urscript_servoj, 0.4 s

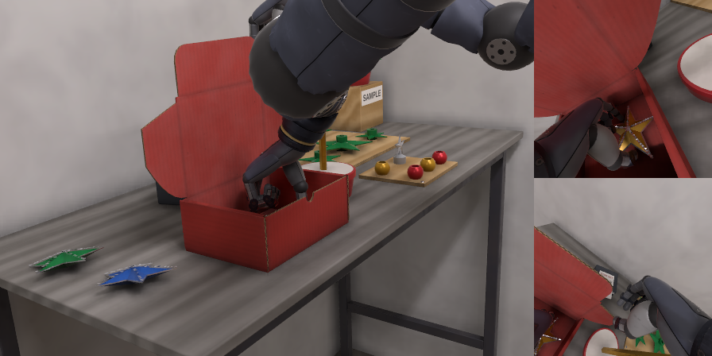R joints 50 12 -21 80 19 -88 13, 686 -169 1046, 0 0 -100, 100 10 0, 18, tips 15 30 125, 21 64 126, 4 63 126, -12 64 122, -28 66 109. L joints 55 -6 -80 52 23 -74 83, 598 -68 821, -10 -3 -99, -95 -30 10, 40, tips 15 -10 124, 15 -86 125, 6 -43 74, -10 -40 66, -22 -40 58. Torso joints 775. Base. Camera -12 593 1148, 66 -69 -28, -73 -68 -6
servoj([0.8774, 0.2025, -0.3609, 1.4020, 0.3239, -1.5372, 0.2314]) # right
rq_move(207) # right
set_thumb([0.015, 0.030, 0.125]) # right
set_index([0.021, 0.064, 0.126]) # right
set_middle([0.004, 0.063, 0.126]) # right
set_ring([-0.012, 0.064, 0.122]) # right
set_little([-0.028, 0.066, 0.109]) # right
servoj([0.9682, -0.1054, -1.3876, 0.9100, 0.3996, -1.2847, 1.4498]) # left
rq_move(150) # left
set_thumb([0.015, -0.010, 0.124]) # left
set_index([0.015, -0.086, 0.125]) # left
set_middle([0.006, -0.043, 0.074]) # left
set_ring([-0.010, -0.040, 0.066]) # left
set_little([-0.022, -0.040, 0.058]) # left
set_torso([0.775])
set_base([0.000, 0.000, 0.0000])

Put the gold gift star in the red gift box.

servoj([0.8759, 0.2026, -0.3612, 1.4034, 0.3233, -1.5368, 0.2320]) # right
set_index([0.021, 0.063, 0.125]) # right
servoj([1.0483, -0.0674, -1.4570, 1.0033, 0.5030, -1.3397, 1.4926]) # left
rq_move(149) # left
set_thumb([0.015, -0.009, 0.124]) # left
set_index([0.015, -0.084, 0.125]) # left
set_middle([0.006, -0.044, 0.074]) # left
set_ring([-0.010, -0.040, 0.065]) # left
set_little([-0.021, -0.039, 0.060]) # left
set_base([0.000, 0.000, -0.0003])
